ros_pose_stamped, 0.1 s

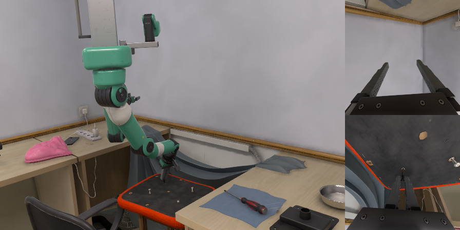R 257 173 674, -12 46 -88, -96 -28 -2, 11. L 172 674 1050, 34 94 -7, -94 34 0, 80. Base. Camera -53 -1433 1399, 22 95 -22, 97 -24 -5
right_pose: {position: {x: 0.2574, y: 0.1729, z: 0.6738}, orientation: {x: -0.778, y: 0.579, z: 0.191, w: 0.153}}
right_gripper: {position: 0.0111}
left_pose: {position: {x: 0.1724, y: 0.6739, z: 1.0495}, orientation: {x: -0.421, y: 0.600, z: 0.390, w: 0.558}}
left_gripper: {position: 0.0800}
base: {forward: 0.0000, left: 0.0000, turn_left: 0.000}

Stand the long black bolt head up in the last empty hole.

right_pose: {position: {x: 0.2588, y: 0.1677, z: 0.6730}, orientation: {x: -0.764, y: 0.569, z: 0.239, w: 0.189}}
right_gripper: {position: 0.0085}
left_pose: {position: {x: 0.1723, y: 0.6738, z: 1.0498}, orientation: {x: -0.421, y: 0.600, z: 0.390, w: 0.558}}
base: {forward: -0.0001, left: 0.0002, turn_left: 0.000}
